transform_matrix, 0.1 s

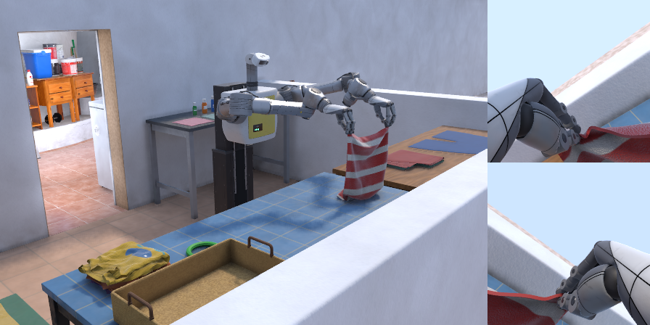R 764 -131 344, 46 0 -89, 89 -1 46, 0, tips 17 42 135, 26 53 135, 7 55 136, -11 51 131. L 794 149 334, 33 2 -94, -94 -5 -33, 0, tips 17 -43 134, 25 -55 136, 3 -55 135, -11 -51 131. Base. Camera 1875 -1914 810, -68 68 -28, 71 70 -3
right matrix: 0.009 0.889 0.458 0.764 1.000 -0.009 -0.001 -0.131 0.004 0.458 -0.889 0.344; gripper: 0.000; thumb: 0.017 0.042 0.135; index: 0.026 0.053 0.135; middle: 0.007 0.055 0.136; ring: -0.011 0.051 0.131
left matrix: 0.055 -0.942 0.330 0.794 -0.999 -0.052 0.016 0.149 0.002 -0.330 -0.944 0.334; gripper: 0.000; thumb: 0.017 -0.043 0.134; index: 0.025 -0.055 0.136; middle: 0.003 -0.055 0.135; ring: -0.011 -0.051 0.131
base: 0.000 0.000 0.000

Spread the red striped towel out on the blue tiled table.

right matrix: 0.009 0.897 0.443 0.769 1.000 -0.006 -0.007 -0.140 -0.004 0.443 -0.897 0.378; thumb: 0.022 0.082 0.114; index: 0.018 0.031 0.124; middle: 0.006 0.042 0.129
left matrix: 0.020 -0.930 0.366 0.786 -1.000 -0.020 0.003 0.146 0.004 -0.366 -0.931 0.372; thumb: 0.022 -0.080 0.115; index: 0.019 -0.032 0.124; middle: 0.005 -0.043 0.129; ring: -0.011 -0.052 0.131
